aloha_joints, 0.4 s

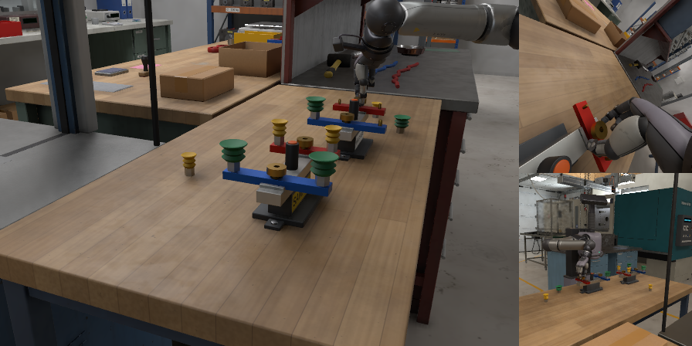R joints 167 92 15 118 53 100 -81, 405 -421 978, 0 1 -100, 25 -97 -1, 20, tips 13 17 105, 12 62 105, 5 36 62, -8 34 55. Torso joints 775. Base. Camera 333 636 1204, 25 -90 -37, -96 -28 2
[2.919, 1.605, 0.269, 2.056, 0.932, 1.748, -1.418, 0.25, 0.013, 0.017, 0.105, 0.012, 0.062, 0.105, 0.005, 0.036, 0.062, -0.008, 0.034, 0.055, 0.775, 0.000, 0.000, 0.000]

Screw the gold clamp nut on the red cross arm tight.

[2.617, 1.987, 0.787, 2.114, 0.928, 1.457, -2.432, 0.25, 0.013, 0.017, 0.105, 0.012, 0.062, 0.105, 0.005, 0.036, 0.062, -0.008, 0.034, 0.054, 0.774, 0.000, 0.000, 0.000]
